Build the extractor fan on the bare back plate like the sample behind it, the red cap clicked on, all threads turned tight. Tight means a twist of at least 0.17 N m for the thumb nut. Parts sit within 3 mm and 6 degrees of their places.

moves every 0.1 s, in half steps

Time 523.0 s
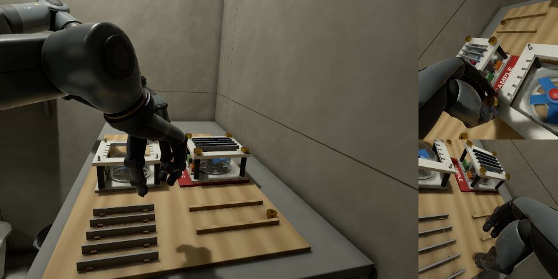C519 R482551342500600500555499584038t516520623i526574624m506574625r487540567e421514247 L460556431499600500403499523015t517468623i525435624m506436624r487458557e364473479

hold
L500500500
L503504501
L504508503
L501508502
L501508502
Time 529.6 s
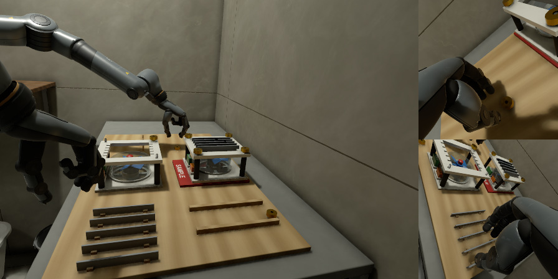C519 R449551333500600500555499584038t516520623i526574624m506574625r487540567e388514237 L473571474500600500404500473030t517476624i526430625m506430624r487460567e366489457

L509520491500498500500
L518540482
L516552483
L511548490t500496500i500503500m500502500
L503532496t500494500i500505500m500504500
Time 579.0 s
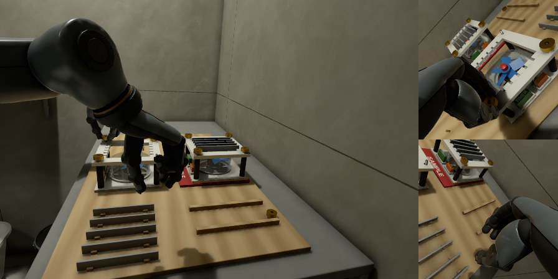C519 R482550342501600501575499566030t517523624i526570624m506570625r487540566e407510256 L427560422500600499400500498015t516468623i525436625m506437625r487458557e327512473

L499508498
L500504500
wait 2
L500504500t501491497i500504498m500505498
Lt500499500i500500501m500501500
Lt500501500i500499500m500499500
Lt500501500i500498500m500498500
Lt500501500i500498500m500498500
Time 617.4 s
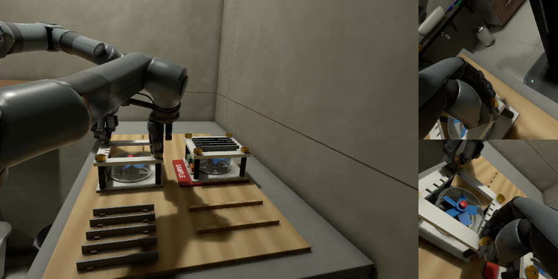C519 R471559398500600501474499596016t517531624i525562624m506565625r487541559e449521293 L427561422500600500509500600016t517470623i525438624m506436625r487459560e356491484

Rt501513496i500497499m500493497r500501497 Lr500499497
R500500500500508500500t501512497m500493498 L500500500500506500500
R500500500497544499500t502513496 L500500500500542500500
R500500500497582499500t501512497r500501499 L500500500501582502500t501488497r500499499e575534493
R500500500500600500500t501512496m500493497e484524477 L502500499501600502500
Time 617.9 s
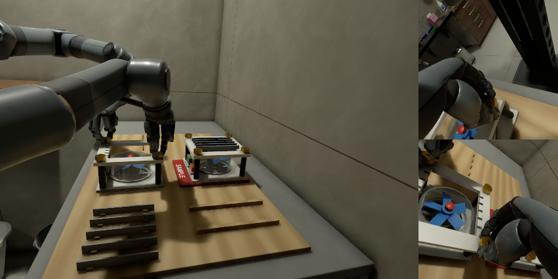C519 R471559398500600499516501599016t517532624i525563624m506565625r487542557e448522289 L427561422499600500548501588016t517470623i525439624m506437625r487458557e364495483

R500500500501604497500t501510497m500494497 L502500499503604501500t500490497i500504499m500506498
R498500501501606497500t500504499i500499500m500497499 L499500498502606499500t500496499i500501500m500502499
R500500500501602497500t500499500i500500499m500500501r500499500 L499500498500602500500t499500500i500499500m500499500r500501500
R500500500499570498500t500498500i500501500m500501500 L501498497501570502500t500501500m500498500
R499500498500524500500t500498500i500502500m500501500 L501498497503524501500t499501500i500498500m500497500
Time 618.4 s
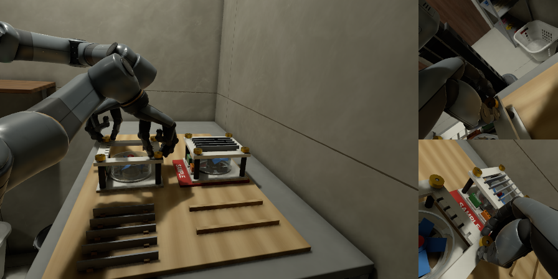C519 R471559399500600500582500558019t517530624i525564624m506567626r487542557e446531295 L428560422500600500597501526019t518472624i525437624m506435625r487458557e383503477

R498498496500466500500t500497500i500502500m500502499 L497498499502466499500t499502500i500498500m500497500
R500496496498418501500t500497500i500503500m500503500 L497498499500418500500i500498500
R501496497499396503500i500503500 L497498499500398500500e429470527
R500498500501394502500t500502500i500502500m500497499r500499508 L498500501500394500500t500498500m500502500r500501508
R500498500503394501500t500505500i500502500m500493499r500499510 L498500501499394498500t500499500i500503501m500505500r500501510
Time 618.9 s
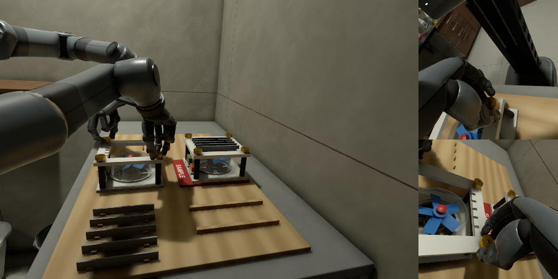C519 R470559398500600499517501599024t517529624i526569624m506569625r487540560e447523288 L427560422499600501549500587022t517473624i525435624m506434625r487460560e370497482

R502500499504396503500 L497502499497398499500m500505500
R501498502504426503500t500505500m500500499 L497500499497428499500i500504500m500505500
R499496503503470501500t500501499m500499499 L498500501499470498500i499506500m500500499
Rt501508498i500497500m500497499r500500499 Lt500498499i500502499m500502499
R501498502501500502500t501514495i500494499m500493498r500500497 L501500502500498500500t501492498i500503499m500504498r500500499
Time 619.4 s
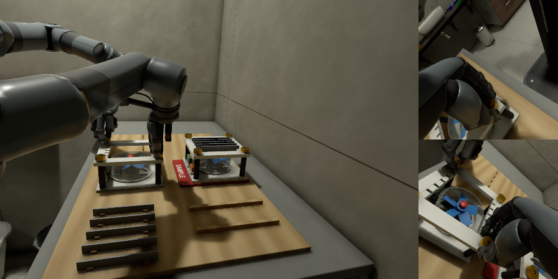C519 R471559398500600501474499597020t517531624i526569624m506566624r487540566e450519292 L427560422500600500509500600019t517473623i525439625m506436625r487460567e356491484

Rt501510497i500496499m500494498 Lt501487497i500505498m500507498r500500497
R501500502500500500500t500506498i500499500m500496499r500500497
Rt500507498m500495498r500500497 L500500500500502500500t501490498r500500497
R501498502499532498500t500509497 L501502502500532500500r500500497
R500500500499574498500t500506499i500501500m500496499r500500497 L502502504500572500500e563532495
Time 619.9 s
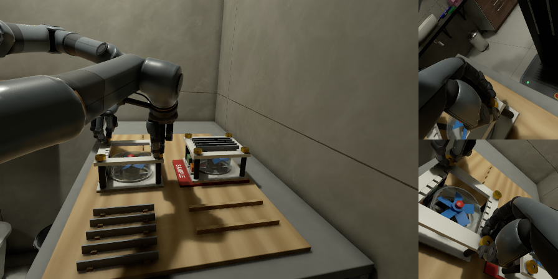C519 R471559398500600500491500600018t517532623i525567624m506566624r487540561e449520291 L427561422500600500525500597016t517470623i525439625m506437625r487459562e358492484

R498500501499596498500t500507498r500500497 L502502504500596500500r500500497
R498500501500600500500t500508498i500499500m500494498 L501502502503602501500t500489497i499507498m500507497r500500497
R499500503500602500500t500503499i500499500m500496499r500500499 L501502502503604501500t500495499i500503499m500503499r500500499
R499500503499606498500t500499500m500499499r500500502 L501502502503606501500t499500500i500499500m500500501r500500502e578526472
R500498500501584497500t500498500i500501500m500500499 L502502499501582502500t500501500m500499500
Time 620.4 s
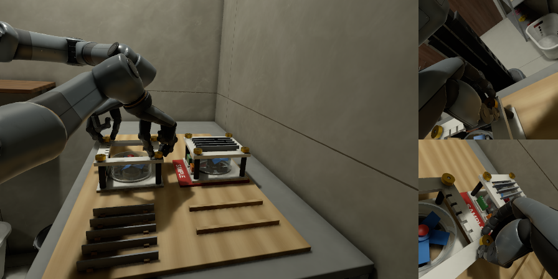C519 R470559399500600500575500566018t517532623i525567624m506568625r487540560e447526292 L427561423500600500594500535018t517472624i525438625m506436625r487459561e380502479

R500498500501544497500t500497500i500502500m500501499 L500502500501542502500t500501500i500498500m500498500
R500500500498490501500t500498500i500502500 L498500501502488499500t500502500i500498500m500498499
R499498498498434501500 L498498501502434499500t500503500i500497500m500497500
R499498498500402500500i500499500 L497496499500402500500m500497500e433476527
R501498497501396502500i500498500 L497498499499394498500t500501500i500497500
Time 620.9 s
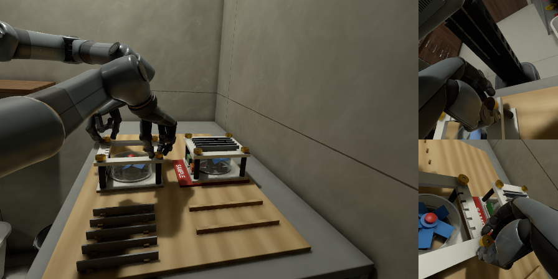C519 R471559398500600499543501590022t517530623i525568624m506569624r487541561e447524289 L427560422500600501571500570025t517475624i525434625m506433625r487459562e376500480

R502498499501398502500t500503501i500497501m500501501r500500506e510466493 L498500501499396498500t500494500i499506500m500506500r500500505
R502500499501398502500 L498502501497398499500t500494500i499506500m500506500
R500500500504412503500i500502500 L499502498497412499500m500506500
R500498500504450503500t500502500 L500500500497450499500t500499500m500503499
Rt500505498i500496499m500497499r500500499 Lt501493498i500504498m500505497r500500499
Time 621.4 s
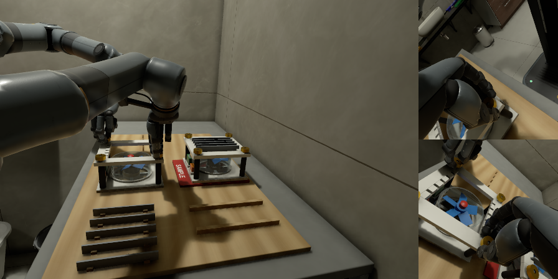C519 R470559398500600501475499597021t517531624i525568624m506570625r487540567e450518292 L427561422499600500510500600018t517471624i525438625m506435626r487459567e356491484

Rt500511496i499492499m500494498r500500497 Lt501487496i499507497m500508496r500500497
Rt501513496i499491499m500493498 L503500501500498500500t502484495i499508497m500509496
R501498502500500500500i500495499r500500497 Lr500500497
Rt500513496m500494498r500500497 Lr500500497
R501498502500512500500t500514495i500496498m500493497 L503500501500512500500t501486496
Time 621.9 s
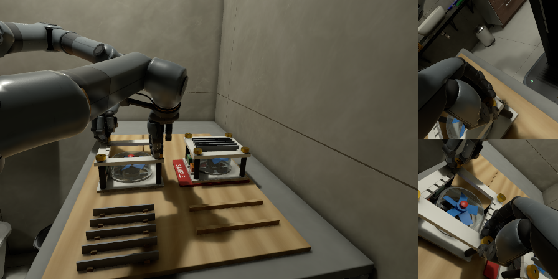C519 R471559398500600501475499597015t518534623i525563624m506568624r487541562e450518292 L427561422499600500509500600015t517469623i525439624m506436625r487459562e356491484

R499500503499552498500r500500497e491514478 L503500501502552499500r500500497e546522497
R499500503499586498500t501512496i500496499m500493498r500500497e482538473 L503498501502586499500
R500498500500602500500 L503500501500602500500r500500497
R500498500500606500500t501509497m500494498 L502500499501606502500t500490497i500505499m500507498r500500499
R500500500499606498500t500502499i500498499m500498499r500500501 L501498497501608502500t500497499i500501499m500502499r500500501e581526474
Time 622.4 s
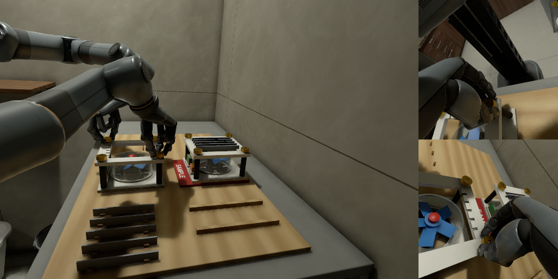C519 R470559399499600500556501583014t517535623i525563624m506569625r487541559e447526289 L427561423500600500581500559015t517470623i525440624m506436625r487459559e374500481

R502498499501598497500t500499500i500500499m500500499 L498498496501598502500t500501500i500499500m500499500
R501498497501562497500t500498500i500501499m500501499 L498500496503560501500i500498500m500498500
R501498497499512498500t500498500i500502500m500502500r500500501 L496498497502512499500t500500499i500497500m500497500
R501496497498454501500i500502500 L496498497500456500500t500500499i500496500m500497500
R501496497498412501500 L496498497500412500500t500501499i500496500m500497500
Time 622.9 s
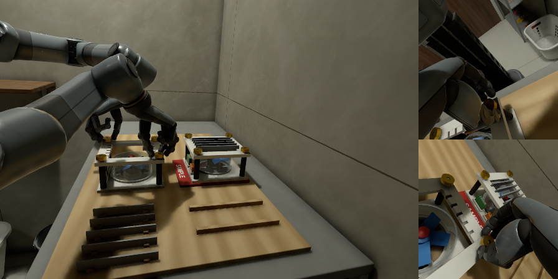C519 R471559398500600499566501575020t517532623i525566624m506571624r487541561e446529293 L427561423500600501588500548022t518474623i525437624m506433625r487459561e381502478

R501496497503396501500t500499500 L496496497500398500500e425468529
R501496497504392503500t500500501i500501501m500498500r500500506e510464479 L497498499498394501500t499501501i500501501m500504500r500500506
R502498499504394503500t500502501i500499501m500495500 L498500501497396499500t499501501i500503501m500506500
R501500502504400503500i500503501r500500505 L498502501499402498500i500504501r500500505
R499496503503434501500t499500500i500501500m500501500 L500502500499436498500i499506500m500501500
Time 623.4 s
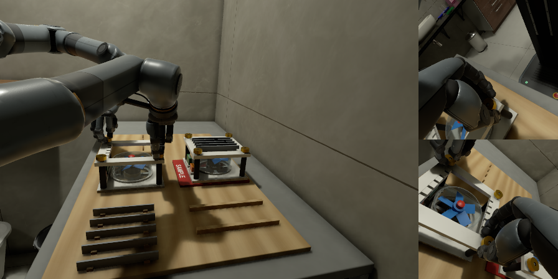C519 R471560398500600500479500598020t517531624i525567625m506568625r487540566e449520291 L427561422499600500513500599022t517475624i525438625m506435626r487459566e359492484

R500496504504476500500t500506498i500499500m500499499 L500500500497476499500i499507499
R502498504503494501500t501512496i500494499m500496498r500500497 Lm500501499
Rt501517494i499492498m500493498 L501502502t500495499i500503499m500505498
Lt501489498i500505498m500507498r500500498
Rm500494498r500500497 Lt501484496i499508497m500509497r500500497
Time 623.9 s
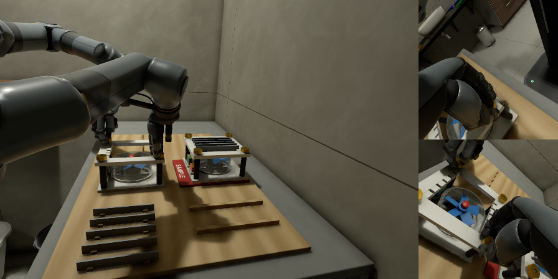C519 R471560398500600500474500596014t518534623i525562623m506568624r487540564e449520292 L427561422499600499508501600015t517471623i525442625m506437625r487459566e356491484

Rm500493498r500500497 Lt501486496
Rt501513496 Lt501486496i499509497m500509496r500500497
Rt500507498i500499500m500496499r500500499 L501500502502498499500t501493499i500504499m500505499r500500499
R500496504502498499500t500501500i500501500m500500501r500500502 L501500502502496499500t500501500i500499500m500501500r500500501
R500496504500496500500t500499500m500501500 L502500504500496500500t500502500m500499500r500500502
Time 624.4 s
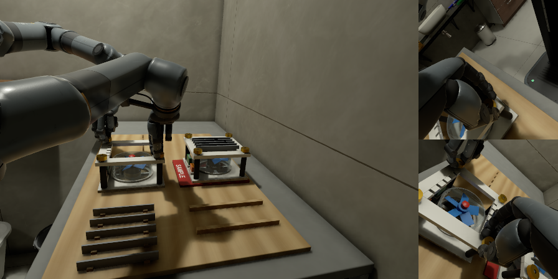C519 R471559398500600501473499596016t517533623i525562623m506568625r487540562e450520292 L427561422500600500507500600016t517471623i525441625m506436625r487459564e356490484

Rt500499500i500502500m500502500 Lt500502500i500498500m500498500
Rt500499499i500503500m500503499 Lt500502500i500498500
Rt500499499i500503500m500504500 Lt500503500i500498500m500498500
Rt500499499m500502500 L500500500t500505500i501490499m500495499r500500501
Rt500499500m500499500 Lt500503500i501489499m500495499
